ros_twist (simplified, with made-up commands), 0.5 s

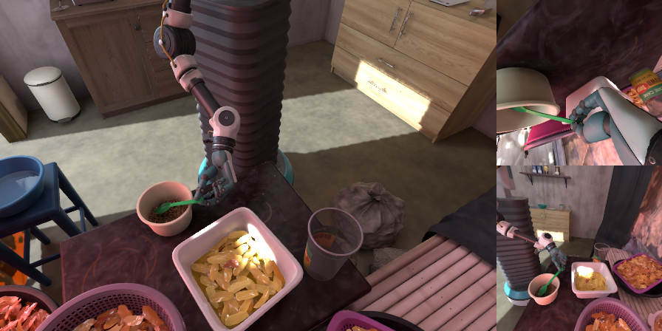R 332 -574 118, 6 -99 -9, 62 11 -78, 0, tips 16 38 124, 27 48 124, 8 50 125, -10 43 56, -22 42 51. Camera 696 -821 701, -43 52 -73, 78 63 -1

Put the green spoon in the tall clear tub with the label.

twist: {linear: {x: -0.007, y: 0.005, z: 0.083}, angular: {x: 0.57, y: -0.15, z: 0.27}}
gripper: {position: 0.001}
thumb: {thumb_x: 0.000, thumb_y: 0.000, thumb_z: 0.000}
index: {index_x: 0.000, index_y: 0.000, index_z: 0.000}
middle: {middle_x: 0.000, middle_y: 0.000, middle_z: 0.000}
ring: {ring_x: 0.000, ring_y: 0.000, ring_z: 0.000}
little: {little_x: 0.000, little_y: 0.000, little_z: 0.000}
